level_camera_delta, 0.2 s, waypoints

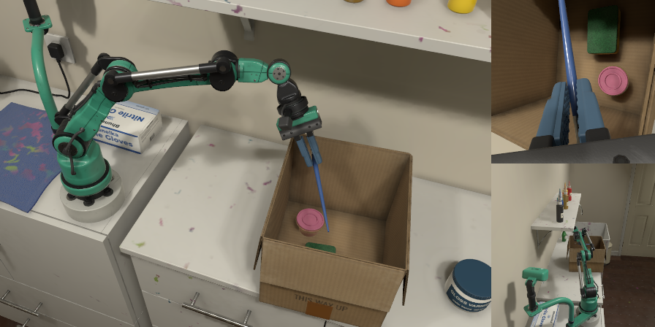R 131 625 631, 39 83 -40, -91 42 -1, 8. Camera 867, 0 71 70, 100 0 0

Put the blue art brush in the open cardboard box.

R560580470522492488492
